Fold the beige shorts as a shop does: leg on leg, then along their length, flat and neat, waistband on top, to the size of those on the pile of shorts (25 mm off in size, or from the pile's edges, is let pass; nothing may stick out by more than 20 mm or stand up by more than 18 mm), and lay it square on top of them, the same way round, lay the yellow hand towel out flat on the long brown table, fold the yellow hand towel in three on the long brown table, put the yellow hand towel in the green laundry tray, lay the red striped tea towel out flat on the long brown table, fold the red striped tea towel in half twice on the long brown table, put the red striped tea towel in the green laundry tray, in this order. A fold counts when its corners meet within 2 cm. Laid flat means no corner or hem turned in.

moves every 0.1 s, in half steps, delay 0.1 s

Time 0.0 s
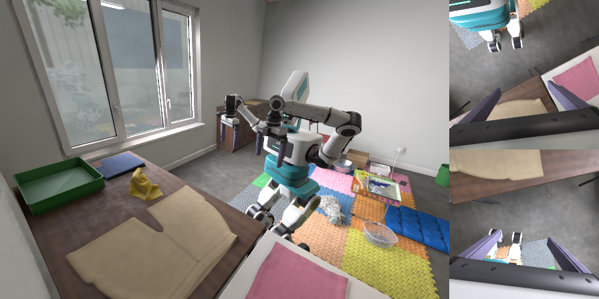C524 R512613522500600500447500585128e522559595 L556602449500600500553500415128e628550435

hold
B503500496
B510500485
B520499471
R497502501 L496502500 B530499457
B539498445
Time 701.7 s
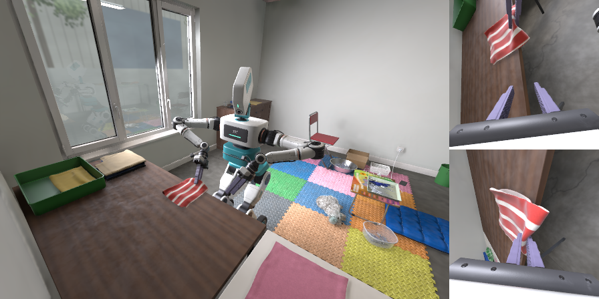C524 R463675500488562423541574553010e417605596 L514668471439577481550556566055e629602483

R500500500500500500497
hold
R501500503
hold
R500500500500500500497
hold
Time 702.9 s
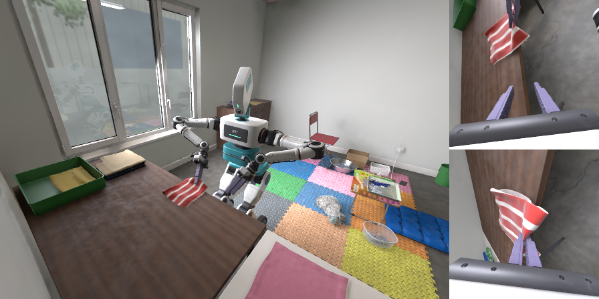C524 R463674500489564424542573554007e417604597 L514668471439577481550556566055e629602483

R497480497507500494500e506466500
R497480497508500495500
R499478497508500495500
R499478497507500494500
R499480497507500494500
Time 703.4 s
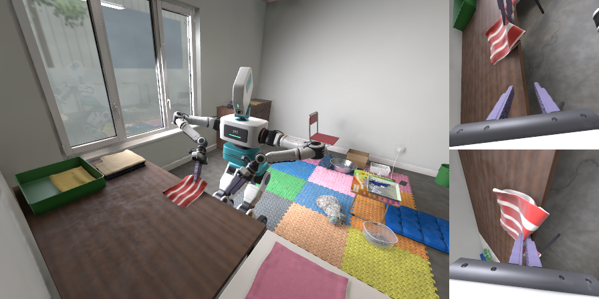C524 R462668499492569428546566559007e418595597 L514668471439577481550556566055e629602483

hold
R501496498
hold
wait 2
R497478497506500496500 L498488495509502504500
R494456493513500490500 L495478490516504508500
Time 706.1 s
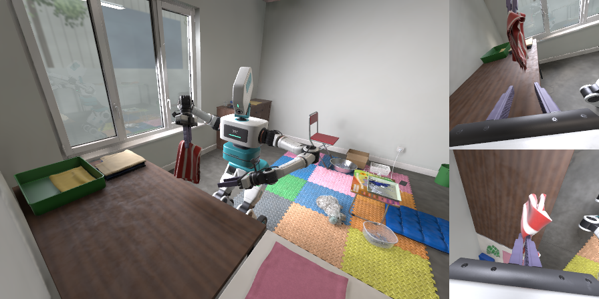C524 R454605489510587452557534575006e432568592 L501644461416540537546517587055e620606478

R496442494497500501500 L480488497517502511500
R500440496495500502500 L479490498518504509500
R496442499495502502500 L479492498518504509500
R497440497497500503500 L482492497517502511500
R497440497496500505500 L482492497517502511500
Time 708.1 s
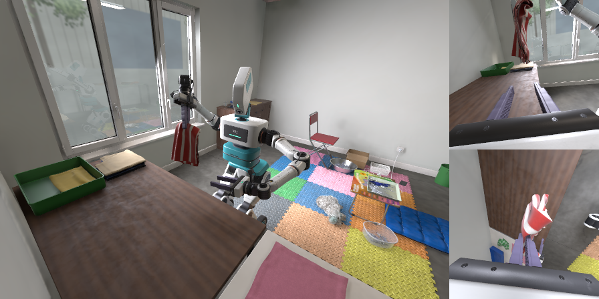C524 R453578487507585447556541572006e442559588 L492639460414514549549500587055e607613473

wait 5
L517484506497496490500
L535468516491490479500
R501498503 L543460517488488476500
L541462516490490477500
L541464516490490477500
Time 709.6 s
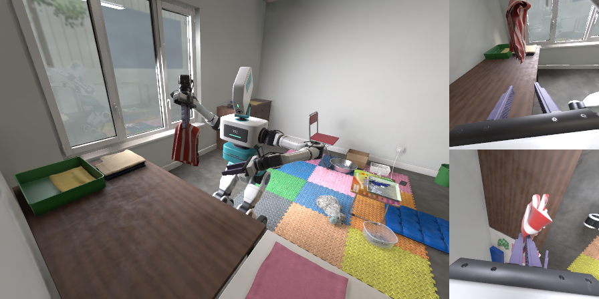C524 R453578487507585447556541572006e442559588 L506627465416542535538500592055e626601482

hold
hold
hold
hold
hold
B500500498
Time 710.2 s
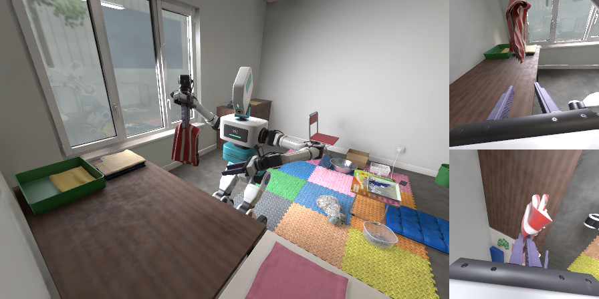C524 R453578487507585447556541572006e442559588 L506627465416542535538500593055e626601482

B501500492
B503500483
L497500501 B505500475
R497500501 B506500467
L497500501 B507500459
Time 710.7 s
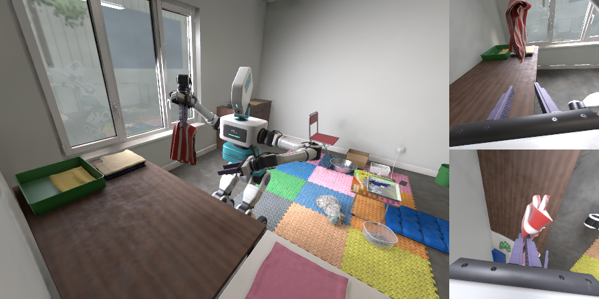C524 R446578492504585447560541569006e441559594 L497627466418542540543500590055e616601474

B508499452
B510499446
R499500502 B511500440
B511500434
R499500502 L500500500 B512499430
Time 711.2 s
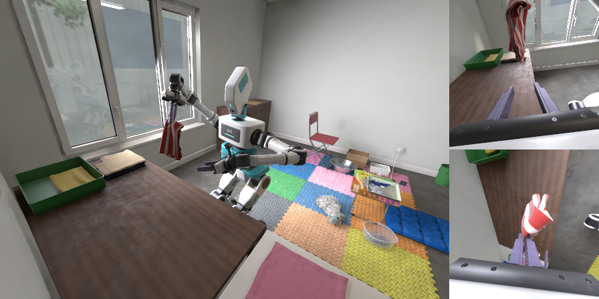C524 R426578508494585447571541557006e439559608 L472627474427542554559500581055e593601461

R499500502500502500500 B513499426
L497500501 B514499423
R500500500 B514499421
B514499420
B514499419
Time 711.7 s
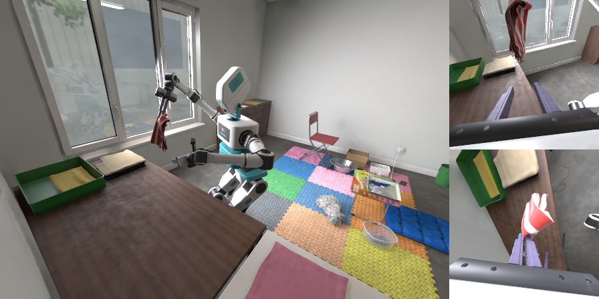C524 R401578541479585451585541534006e442559633 L435627495445542572580499561055e547601448

B514499419
B514499421
B514499423
B513499426
B512499430
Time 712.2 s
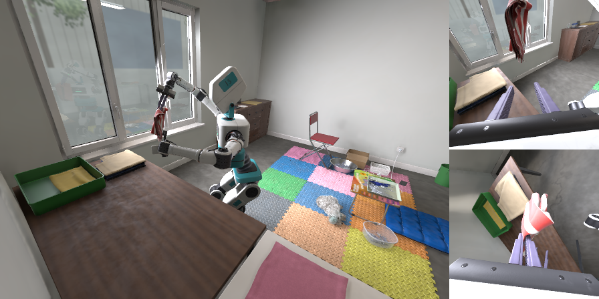C524 R386578582465585459591541507006e454559658 L405627528470542585594499533055e497601449

B511499434
B511499439
B510500446
R501500498 L501500498 B508500453
B507500459
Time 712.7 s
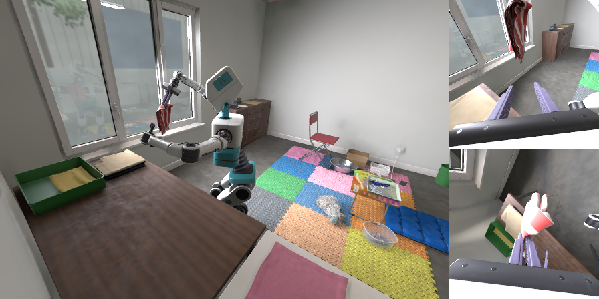C524 R384578618456585469590541484006e468559674 L388627560492542590600499510055e459601461

R501498498 B506500466
B505500474
L501500498 B503500483
R499500497 L501500496 B501500491
B503500497
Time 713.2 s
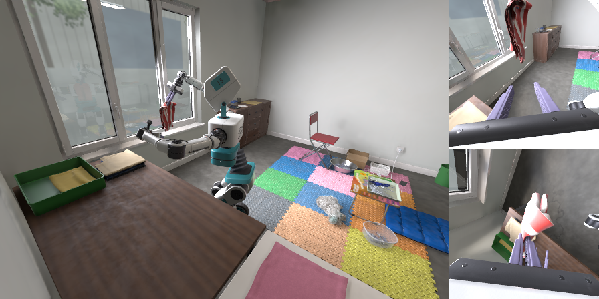C524 R386578634453585474588541474006e476559680 L384627576502542591600499498055e442601470

B512500500
R499500502500500500500 L497500501 B524500501
B536500501
R497502501 B546500501
B554500501
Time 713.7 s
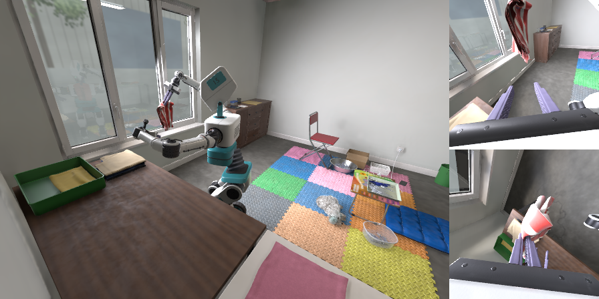C524 R377578637453585475587541474006e467559683 L375626579502542591600500498055e433601473

B559500501
B562500501
B563500501
B560500501
B555500501
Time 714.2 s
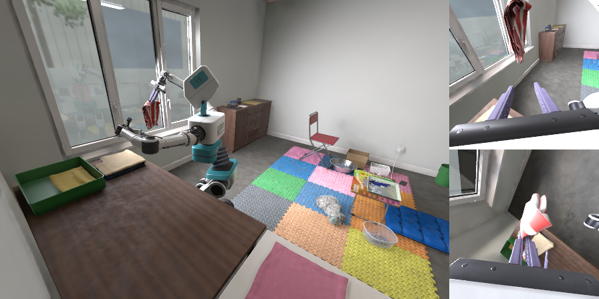C524 R345578645453585475588541474006e435559692 L343627588502542591600500498055e402601482

B548500501
B539500501
B528500500
B516500500
B505500501
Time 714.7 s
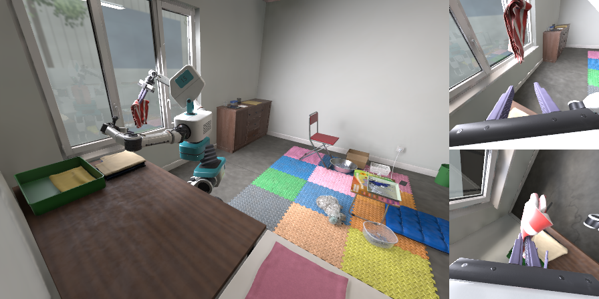C524 R321579652454585474588540474006e411559699 L320627595502542591600499498055e379601489

B500500506
B501500514
B505500524
R496502499 L499502497 B508500532
B509500539
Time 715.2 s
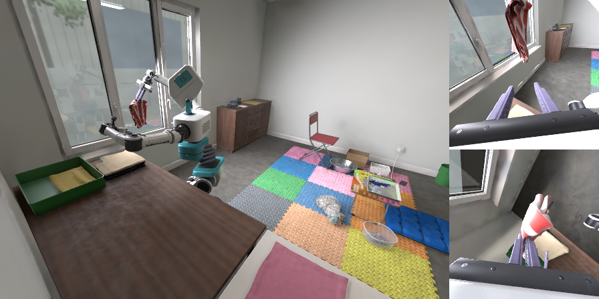C524 R317578645455585472589541479006e402559696 L318627588497542591600500504055e384601484

B510500547
R501498498 B511501554
L499500497 B512501560
B513501565
B514501570
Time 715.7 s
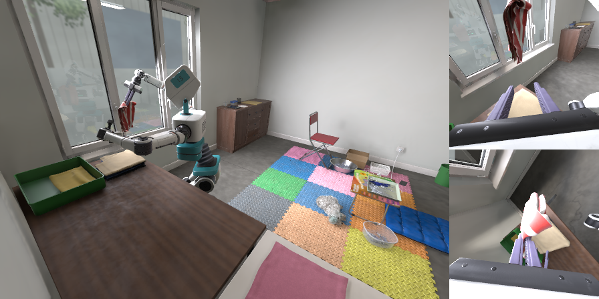C524 R306578621460585464591540495006e383559687 L318627565481542589598500521055e400601476

B515501574
R499500497 B516501577
R501500498500498500500 B516501579
B516501580
B516501580
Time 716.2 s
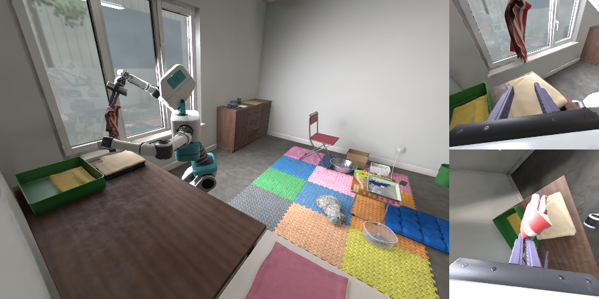C524 R299578580473585455589540521006e354559664 L327627529456542579588500548055e431601467

B516501580
B516501579
B516501577
B515501573
B514501569
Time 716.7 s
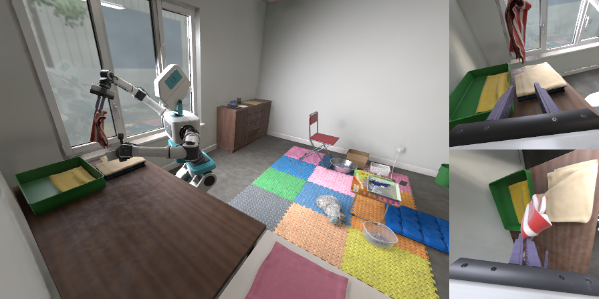C524 R305578536488585448578540548006e332559633 L347627495434542563569500572055e465601468

B513501564
B512501558
B510500551
R499500502 L499500502 B509500545
B508500538
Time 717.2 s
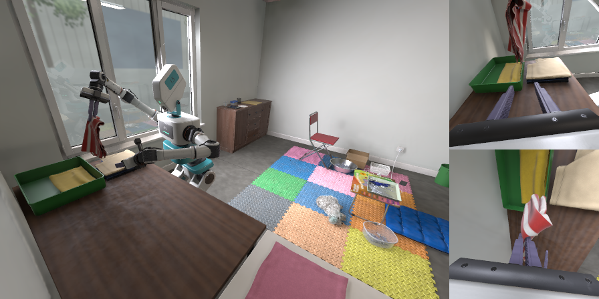C524 R319578503500585447565540565006e322559604 L369627474422542545550500587055e490601475

R497500501 B506500530
B504500521
B502500512
R497498501 L497500501e496494499
Le496494499
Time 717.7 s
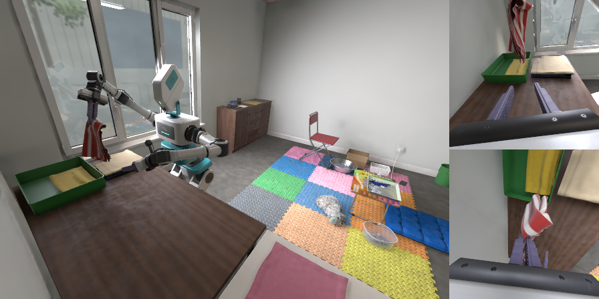C524 R327578491506585447558540571006e319559592 L379627467417542537541500591055e500601480

hold
hold
hold
hold
hold
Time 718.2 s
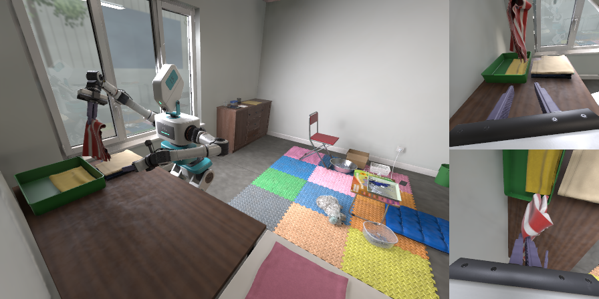C524 R327578491506585447558540571006e319559592 L379627467417542537541500591055e500601480

hold
hold
hold
hold
hold
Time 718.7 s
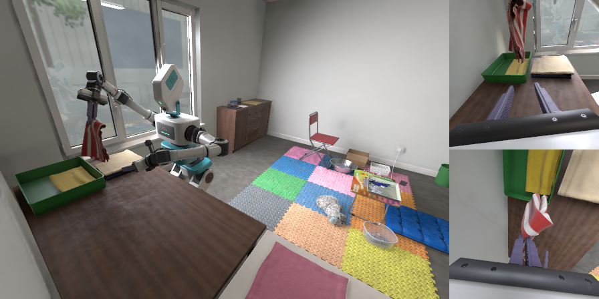C524 R327578491506585447558540571006e319559592 L379627467417542537541500591055e500601480

hold
hold
hold
hold
hold
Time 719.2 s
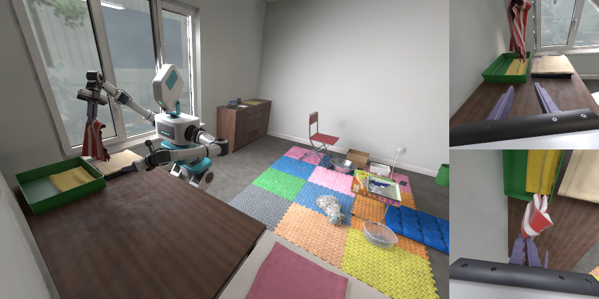C524 R327578491506585447558540571006e319559592 L379627467417542537541500591055e500601480

hold
hold
hold
hold
hold
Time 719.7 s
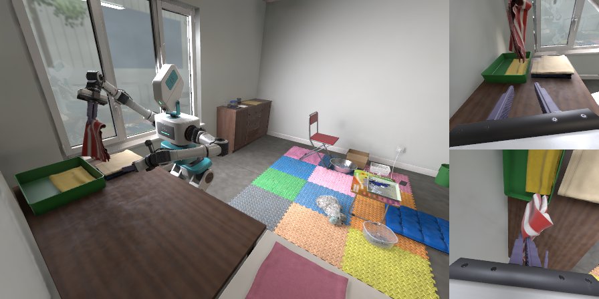C524 R327578491506585447558540571006e319559592 L379627467417542537541500591055e500601480

hold
hold
hold
hold
hold
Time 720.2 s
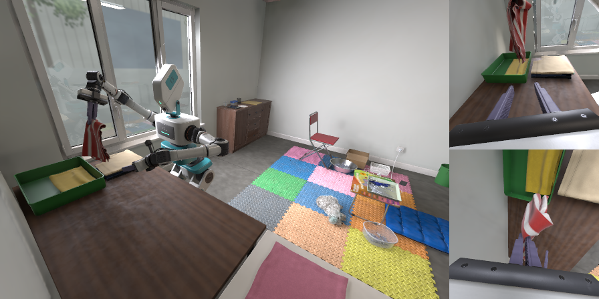C524 R327578491506585447558540571006e319559592 L379627467417542537541500591055e500601480

hold
R484500509499506502500
R468502516499514502500
R461502517499516502500
R462502515500516504500
